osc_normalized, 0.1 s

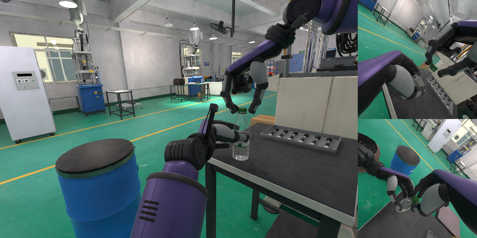R 806 169 1022, 0 -3 -100, 51 86 -2, 39, tips 26 49 218, 42 114 219, 11 114 220, -17 71 115, -37 69 104. L 807 175 915, 37 -90 -23, -93 -38 -1, 56, tips 27 -40 217, 37 -122 219, 7 -122 219, -21 -121 213, -48 -120 191. Camera 175 373 1158, 96 8 -27, 6 -100 -6

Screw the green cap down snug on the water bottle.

[0.001, 0.002, -0.002, -0.006, 0.002, 0.183, 0.54, 0.000, 0.000, 0.000, 0.000, 0.000, 0.000, 0.000, 0.000, 0.000, 0.000, 0.000, 0.000, 0.000, 0.000, 0.000, 0.000, 0.000, 0.000, 0.000, 0.000, 0.000, 0.51, 0.000, 0.000, 0.000, 0.000, 0.000, 0.000, 0.000, 0.000, 0.000, 0.000, 0.000, 0.000, 0.000, 0.000, 0.000]
